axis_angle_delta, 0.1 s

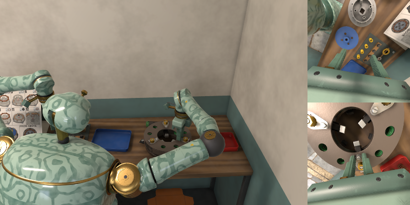R 540 -343 112, 0 0 -100, 98 -18 0, 19. L 359 200 205, 0 0 -100, 77 64 0, 66. Base. Camera -513 -494 991, 81 22 -55, 27 -96 2

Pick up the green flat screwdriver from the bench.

right position: 0.1 0.0 0.0; rotation: 0.02 -0.96 -0.28 0.1; gripper: 2.5
left position: 2.3 0.1 -0.1; rotation: 0.58 0.60 0.55 0.5; gripper: 5.4
base: 0.0 0.0 0.0
